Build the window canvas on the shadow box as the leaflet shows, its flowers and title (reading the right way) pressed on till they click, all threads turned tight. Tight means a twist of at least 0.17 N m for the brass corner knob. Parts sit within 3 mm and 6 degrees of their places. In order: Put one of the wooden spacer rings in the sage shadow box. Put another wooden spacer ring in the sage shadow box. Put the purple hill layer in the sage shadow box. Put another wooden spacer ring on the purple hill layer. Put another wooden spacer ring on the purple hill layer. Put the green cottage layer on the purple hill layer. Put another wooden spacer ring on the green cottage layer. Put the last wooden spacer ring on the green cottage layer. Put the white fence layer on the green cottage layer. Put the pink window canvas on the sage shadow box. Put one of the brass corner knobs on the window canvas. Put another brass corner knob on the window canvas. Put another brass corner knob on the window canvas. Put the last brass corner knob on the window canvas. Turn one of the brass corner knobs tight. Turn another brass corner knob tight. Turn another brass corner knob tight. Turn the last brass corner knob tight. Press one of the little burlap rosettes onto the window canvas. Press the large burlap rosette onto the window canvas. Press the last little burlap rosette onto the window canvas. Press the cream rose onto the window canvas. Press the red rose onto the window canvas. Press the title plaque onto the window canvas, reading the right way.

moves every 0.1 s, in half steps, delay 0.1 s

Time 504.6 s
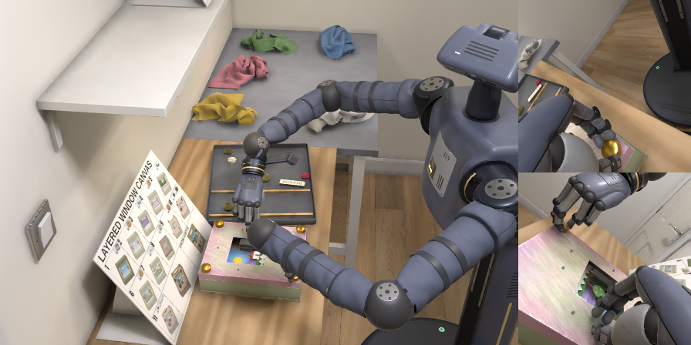C536 R493771559495596473486473405002t516539624i524556625m506556626r490540566l479539560e550724652 L518771516500600500441500419015t517469624i524438625m506439625r490457556l478458551e558721445

Li497518493m500513494
L498502502500506500500t497467485
hold
L498502500500506498500
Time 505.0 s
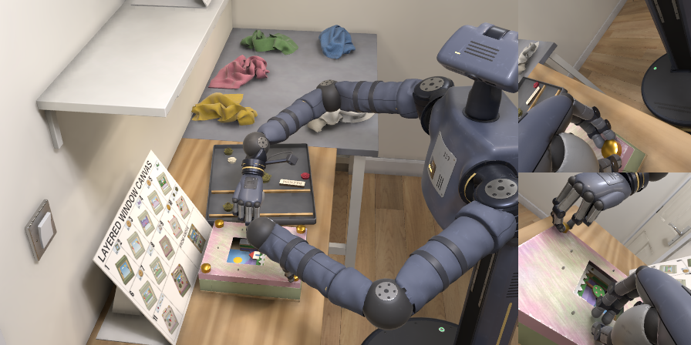C536 R493771559495596473486473405003t515539624i524556625m506556626r490540566l479539560e550724652 L518771516499600500439500421016t517469624i523437625m506439624r490457556l478458551e557721446

Rt497480503
L498502502500506500500m500515493
Lt496466485
hold
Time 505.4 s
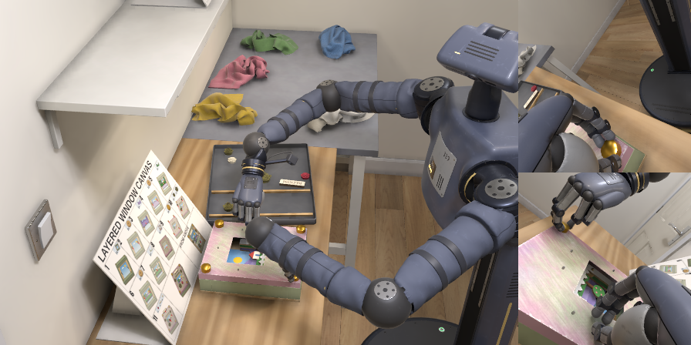C536 R493771559495596473486473405003t515539624i524556625m506556626r490540566l479539560e550724652 L519771516499600500436500423016t517469624i523438625m506438625r490457556l478458551e557721446

hold
Rt497481504 L496502502500504500500
L496502502500508500500e494492506
Lt495466484i499517493m499514493
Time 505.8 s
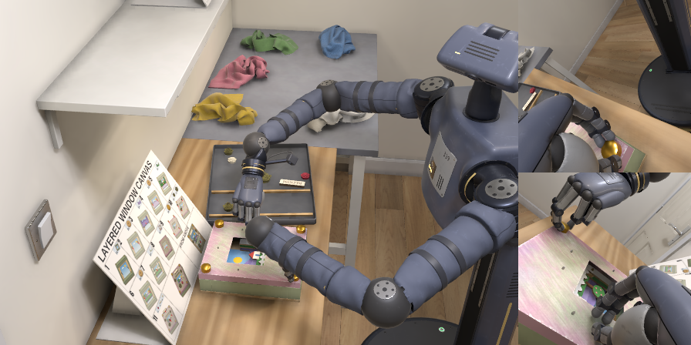C536 R493771559495596473486473405003t515538624i524556625m506556626r490540566l479539560e550724652 L519770516499600500435500424016t517469624i523438625m507438625r490457556l478458551e557721447

L496502502500506498500
L496502502500506498500
Li497515494
L496502502500506500500
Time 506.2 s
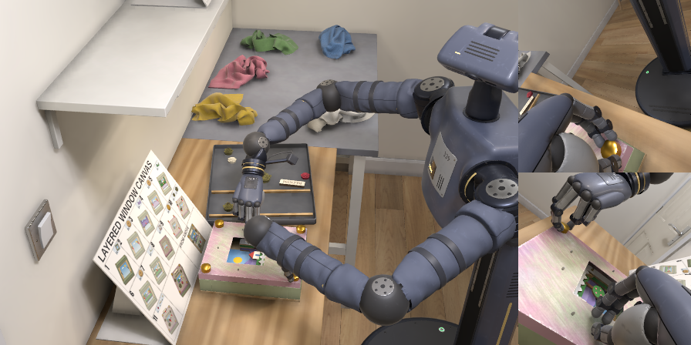C536 R493770559495596473486473405003t515538625i524556625m506556626r490540566l479539560e550724652 L519771516500600500432500426015t517469624i525439625m506438625r490457556l478458551e556720448

hold
Rt497480502 L496502502500506500500
hold
L496502502500506500500t494466484m499515493
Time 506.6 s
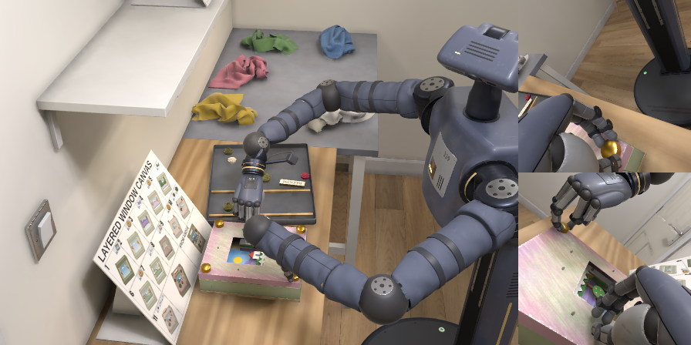C536 R493770559495596473486473405003t515538624i524556625m506556626r490540566l479539560e550724652 L519771516499600500430500428015t517469624i526439625m506438625r490457556l478458551e556720448

hold
Rt497481503 L496502504498504498500
L496502504
L496502504500502500500t494466483m501516492
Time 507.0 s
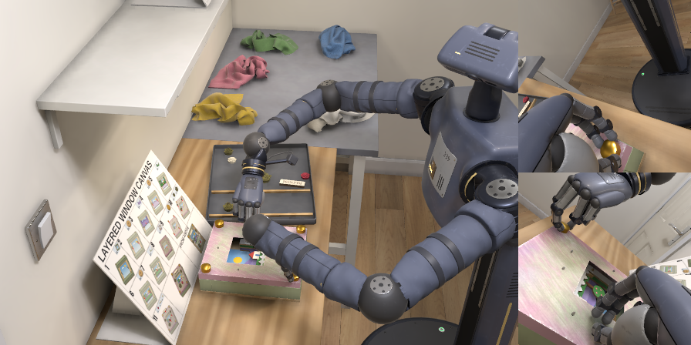C536 R493771559495596474486473405004t515538624i524556625m506556626r490540566l479539560e550724652 L519771515500600500429500430014t517468624i525439625m505438625r490457556l478458551e555720449

hold
hold
Rt498482503 L496502504500504498500
L498502504500506498500
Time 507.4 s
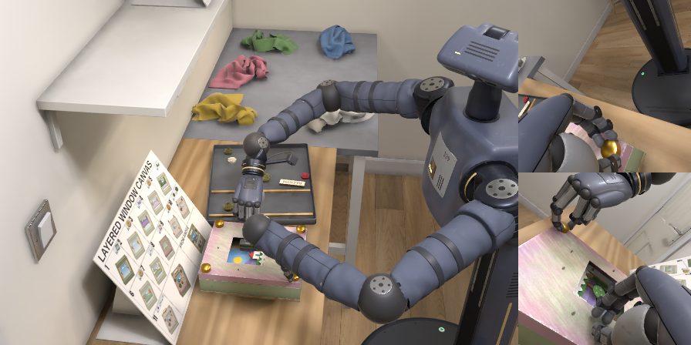C536 R493771559495596474486473405003t515538624i524556625m506556626r490540566l479539560e550724652 L519771515499600500429500430015t517468624i526439625m506438625r490457556l478458551e555720449

L498502504500506500500
hold
Rt498482504 L498502504500506500500
hold
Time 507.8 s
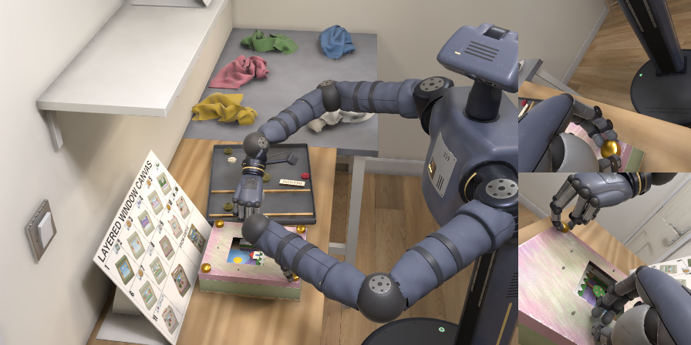C536 R493771559495596474486473405003t515538623i524556625m506556626r490540566l479539560e550724652 L519771515499600500427500432015t517468624i526440625m506438625r490457556l478458551e555720449

L496502504500506500500
L496502504500506500500t493465483
L498502502500506498500
hold
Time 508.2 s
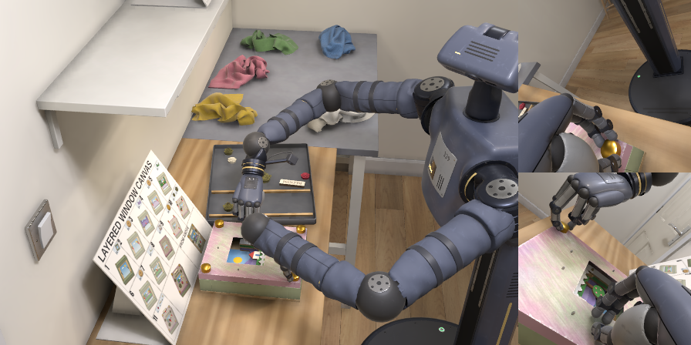C536 R493770559495596474486473405003t515538624i524556625m506556626r490540566l479539560e550724652 L519771515499600501425500434015t517468624i526439625m506438625r490457556l478458551e555720450

L498502502498504500500
hold
Rt497481503
hold
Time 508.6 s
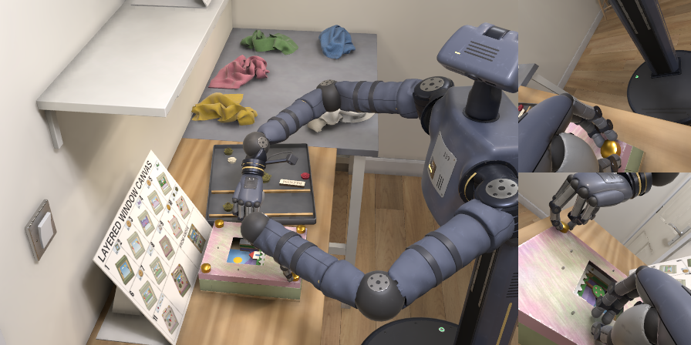C536 R493771559495596473486473405003t515539624i524556625m506556626r490540566l479539560e550724652 L519771515499600500424499435015t517468624i526440625m506438625r490457556l478458551e554720450

hold
L496502502500504498500t492466484
hold
L498502502500506500500
L498502502500506500500
L496502502500506500500
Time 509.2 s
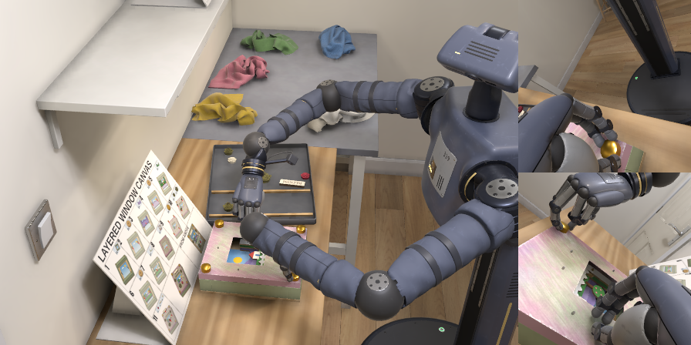C536 R493771559495596473486473405003t515539624i524556625m506556626r490540566l479539560e550724652 L519771515499600500423500436015t517469624i526440625m506438625r490457556l478458551e554720450

L496502504500506500500
L496502504498506500500
Rt497481503 L496502504498506498500
L496502504500506498500
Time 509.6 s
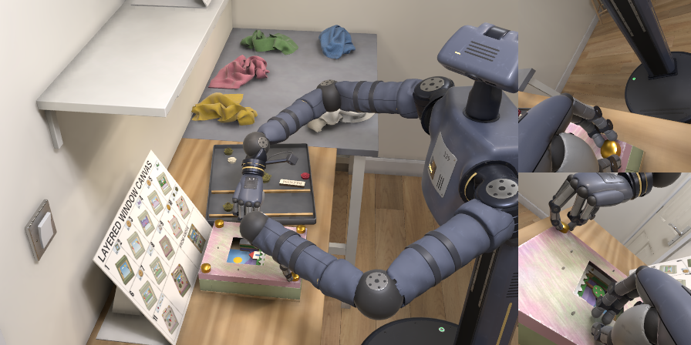C536 R493770559495596474486473405003t515538624i524556625m506556626r490540566l479539560e550724652 L519771515499600500421499438015t516469624i526440625m506438625r490457556l478458551e554720451

L498504500t505471487i495515494m499514493
Rt498480503 L494502496500502500500t514488496i496512496m498512495
Lt513492498i497510497m498511496
Rt499480503 Lt513493499
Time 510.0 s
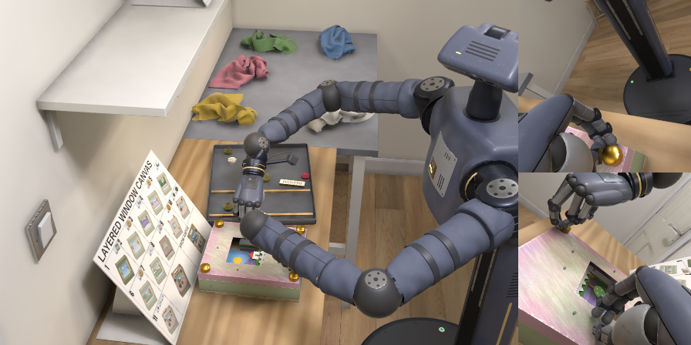C536 R494771559495596473486473405002t514539624i524556625m506556626r490540566l479539560e550724652 L520771516500600500419500441000t504447615i523445623m506442623r490457556l478458551e553720452

Lt511496500i499508497m500511496
Rt499479503 L490504495t510503503i499505499m500508497r500500499
L490500495t509507505i500502500m500506498
Rt500478504 L490492493t508509505i500501500m500505498
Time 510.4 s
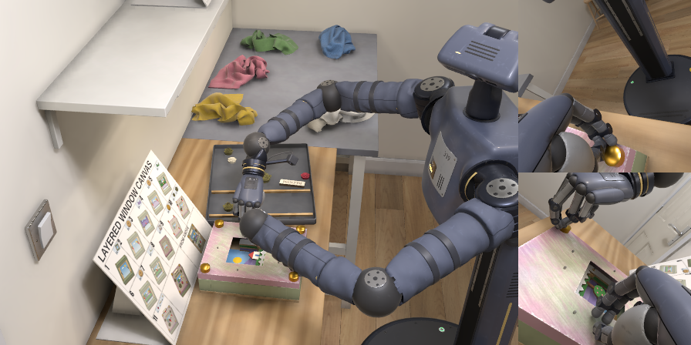C536 R494771559495596473486473405002t514539623i524556625m506556626r490540566l479539560e550724652 L519770517500600501419500441000t507447617i523445624m506441625r490457556l478458551e553720452

R500526504 L490484493t507510505m500505498r500500501
L494484494t505511504i500499500m500503499r500501502l501500501
L496488500t501511503i500496501m500498501r500503510l501502508
hold
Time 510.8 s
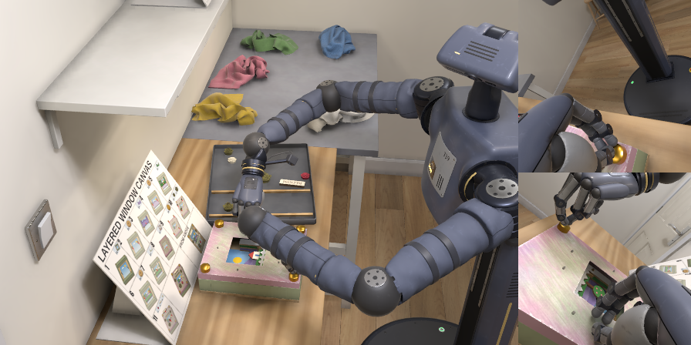C536 R493771559495596473486473405003t515538623i524556625m506556626r490540566l479539560e550724652 L519767516500600500419500441000t515457622i523445624m506444624r490457556l478459551e553719452

hold
hold
R502514506t499473503i500506500m500505500 L490494501500494500500t500499500r500500501l500500501
R502500506t500464501i500513500m500513499 L484486503502486498500t501492498i500503499m500503499r500499500
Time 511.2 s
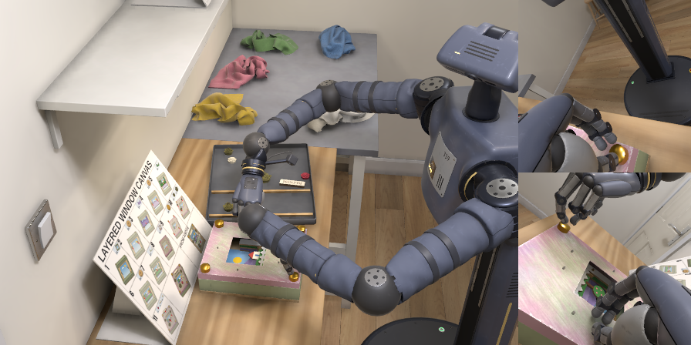C536 R493771559495596473486473405003t515538623i524556625m506556626r490540566l479539560e550724652 L519766516500600500419500441008t515465624i523442625m506442625r490460565l479461559e553718452

R500486506t500463501m500512500 L469488506506472494500t500498500i500502500m500502500r500500501
R502480506t500470499 L457494509509458491500t501491497i499504499m500505498r500500499l500500499e500498500
R506478502502490498500t500494499 L449498510511448489500t500502501i500500501m500500501r500500501l500501500
R514478499504476500500t500516500 L445496510513444491500t501494498i500503499m500503499r500500499l500500499
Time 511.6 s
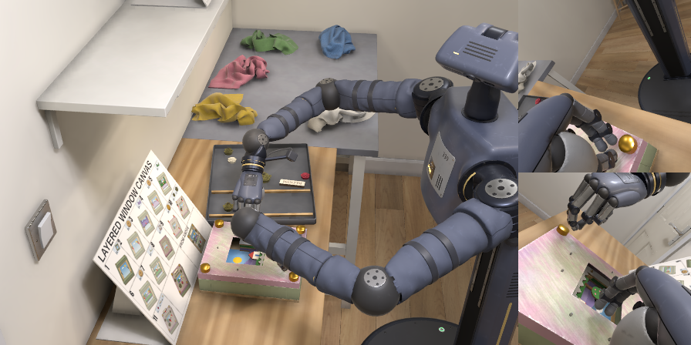C536 R494768560496597474486474404050t515503625i524568625m506569625r490540566l479539560e550722653 L513764517504600504432505426001t515460623i523444625m506444625r490460566l479461559e553718452

R525486494506458500500t500521500 L443498506515442493500t500505502i501498501m500499501r500500501l500500501
R533492494508444501500t500517500e473492462 L443500506516440495500i501499500m500499500
R536496495508436501500 L449500506516444497500
R538496497510434503500 L455500507514450497500
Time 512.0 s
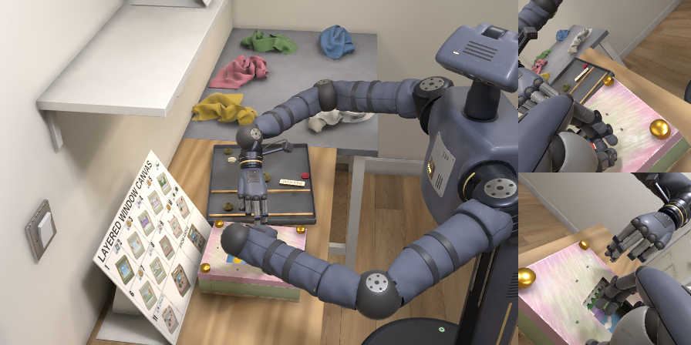C536 R499765559502598478514478403034t515521625i524569625m506569626r490540566l479539560e546721648 L501763520506598516469517406002t515461624i524444625m506445625r490460566l478461560e554721450

R540498495510434503500 L467502506510464499500
R540498495510434505500 L480510505508476501500
R538498497510434505500e474484450 L490524501504488502500e506510496
R538496497508434507500e477480452 L498532500e502510500
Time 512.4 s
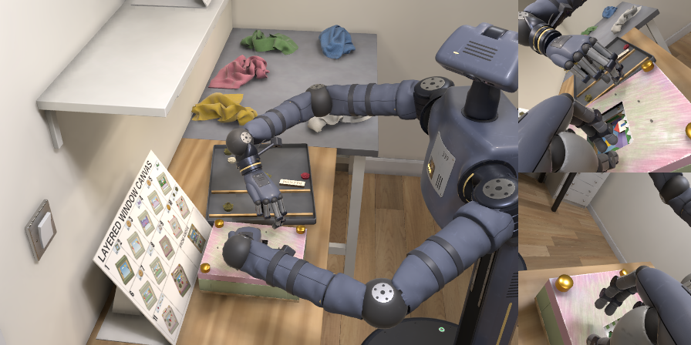C536 R507764559508599487558485420030t515524625i524569625m506569626r490540566l479539560e541720638 L493764521501597525497525403004t515463624i524444625m506444625r490460567l478461560e557724448

R540496495508434507500e481484454 L502524500e502508502
R542498497505434508500e483488457
R542498497505436508500
R540498497503438508500 L500500502
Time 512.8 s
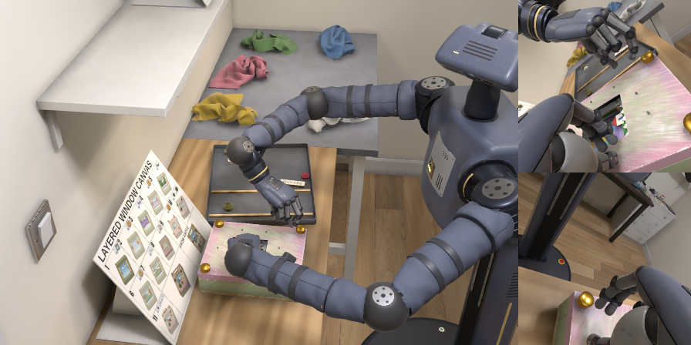C536 R516763558507600496590492456030t515524625i524569625m506569626r490540566l479539560e536716629 L493768521500597526498526403004t515463624i524444625m506444625r490460567l478461560e557725448

R536498499503442508500
R532500498502450506500e492480477
R522506498502464504500e495476488
R514510499500480502500e496482494
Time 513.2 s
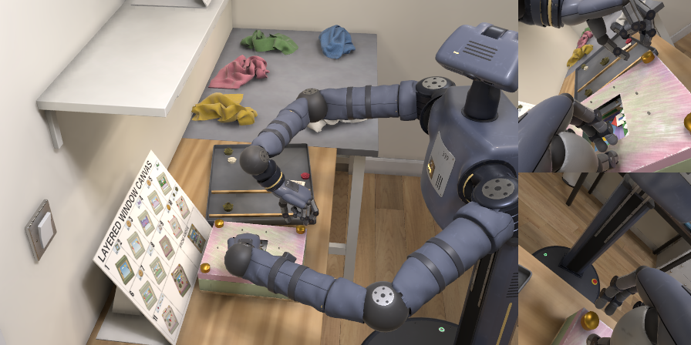C536 R523763558502600499600498497030t515524625i524569625m506569626r490540566l479539560e534714623 L493769521500597526498526403004t515463624i524444625m506444625r490460567l478461560e557725448

R506510500500490502500
hold
hold
hold
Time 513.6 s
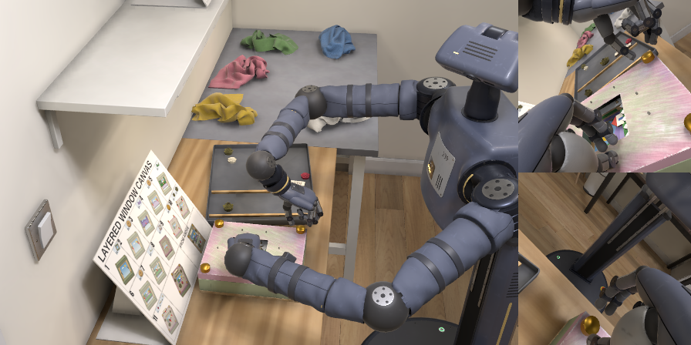C536 R525765558500600500600500508030t515524625i524569625m506569626r490540566l479539560e534712622 L493768521500597526498526403004t515463624i524444625m506444625r490460567l478461560e557725448

hold
L500500498
L504498498
L504496498
R502500500 L502498500
hold
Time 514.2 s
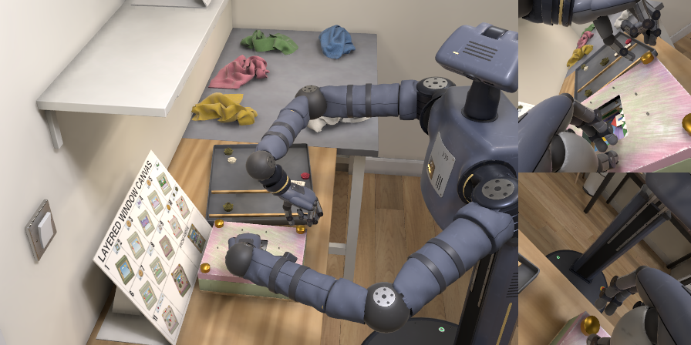C536 R525765558500600500600500507030t515524625i524569625m506569626r490540566l479539560e534712622 L493768521500597526498526403004t515463624i524444625m506444625r490460567l478461560e558725447

hold
R498510500500502500500 L500506500
R498518500 L500512500
R500520500 L500514502
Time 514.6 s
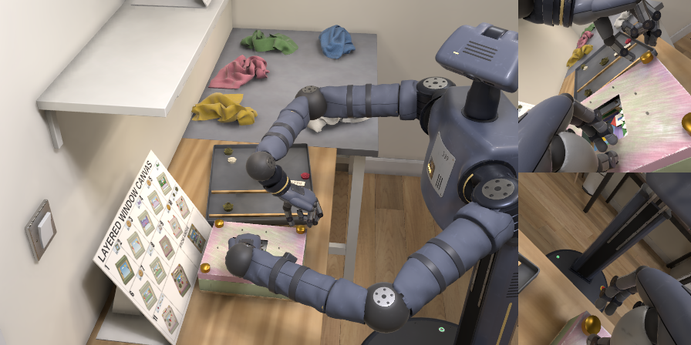C536 R525766558500600500600500507030t515524625i524569625m506569626r490540566l479539560e534712622 L493769521500597526498526403004t515463624i524444625m506444625r490460567l478461560e558726448

R500518500 L500514502
R500516500 L500514500
R500512500 L500520500500500498500t499500500
L500524502
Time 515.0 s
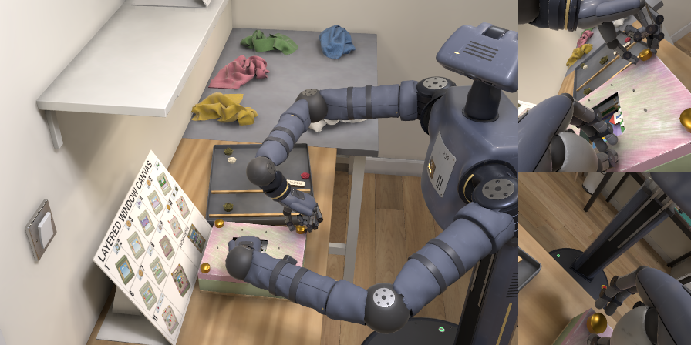C536 R525769558500600500600500507030t515524625i524569625m506569626r490540566l479539560e534714622 L493770521500597526498526403002t516461624i524444625m506444625r490460567l478461560e558727448

L502528504
L502528504t499504501
hold
Lt499507502
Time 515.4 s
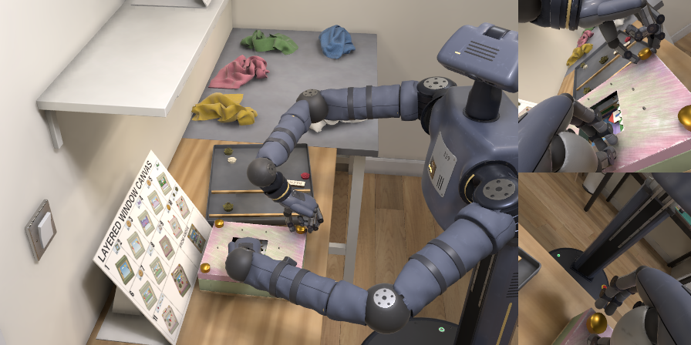C536 R525770558500600500600500507030t515524625i524569625m506569626r490540566l479539560e534715621 L493771521500597526498526403000t516457622i524444625m506444625r490460567l478461560e558727448

Lt498509503
Lt498511503
Lt498512504
R494502502 Lt498513504
Lt498513504
Lt498514504
Lt498515503
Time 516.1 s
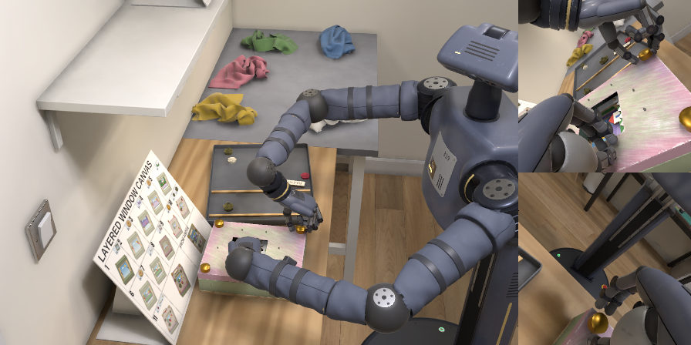C536 R525770558500600500600500507030t515524625i524569625m506569626r490540566l479539560e534715622 L493771521500596526498526404000t515459623i524444625m506444625r490460567l478461560e558727449

Lt498515503
Lt498516503
R496502500t500506499i500496500m500494499
Lt498517504
R496504500502502498500t500506500i500495500m500495500
Rt500499500i500495500m500497500 Lt498518504
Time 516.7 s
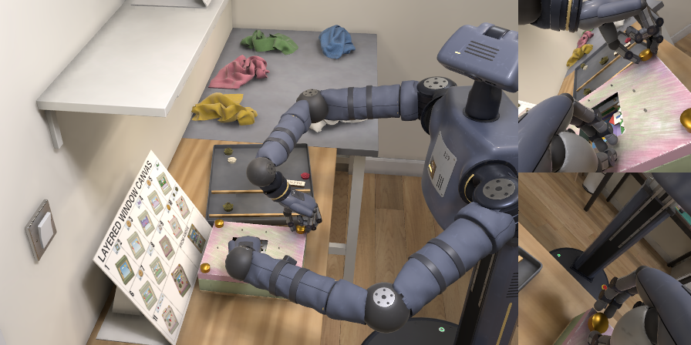C536 R525770558500600500600500506022t515528624i524565625m506564625r490540566l479539560e534715621 L493770521500596526498526404001t515460624i524444625m506444625r490460567l478461560e558727449

R496502500500504500500t500503499i500499500m500499500
R496502500500504500500t501508498i499499499m500498499r500500498l500500498 Lt498518503
R496502500500522500500t501512497i499498499m500497498r500500497l501500497 L500530498t498519503
R496502500500552498500i499497499m500496498
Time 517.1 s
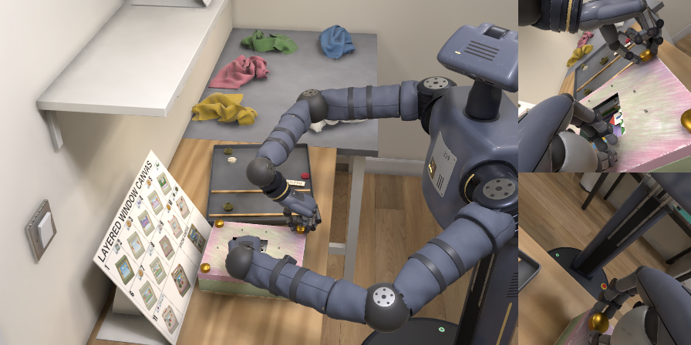C536 R525770558500600500600500503020t515529624i523563625m506564625r490540565l478539559e534715622 L493770522500596526498526404002t515461624i524444625m506444625r490460567l478461560e558727449

R496502500498576500500t501511497i500495499m500495498r500500497l501501497e517504563 Lt498520503
R496502500498588500500r500500497 Lt497520503
R496500500500592500500l500500498 Lt497520503
R496502500500594498500i499496499r500500497l500500498e536500583 Lt497520503
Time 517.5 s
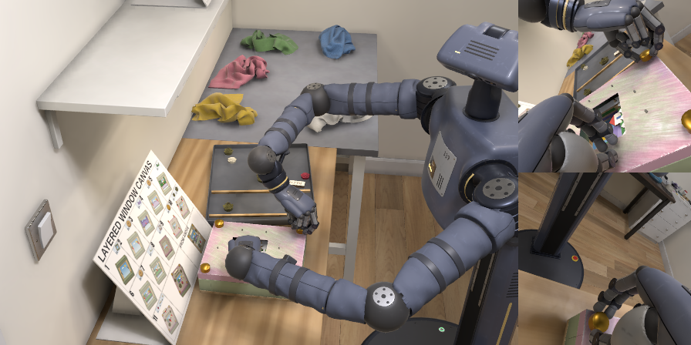C536 R525770558500600500586500449018t514530624i524563625m507564625r490540561l479540555e538716633 L493770522500596526498526404002t515461624i524444625m506444625r490460567l478461560e557727449

R496502500498592500500t502510498l500500498
R496500500498592500500
R494500500498588500500r500501498l500501498e535482563 Lt497521503
R494502500498582500500
